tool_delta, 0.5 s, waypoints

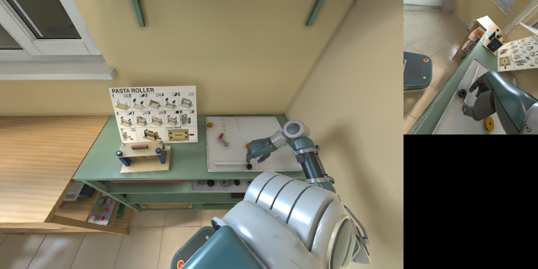R 245 567 309, 0 100 0, -100 0 -3, 21, tips 15 22 124, 15 72 126, 6 43 74, -10 40 66, -21 39 59. Base. Head -39 50. Camera 618, 0 77 64, 100 0 0

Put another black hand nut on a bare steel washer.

R499502500500500500499t500500500i500500500m500500499r500500500l500500500 B500500500
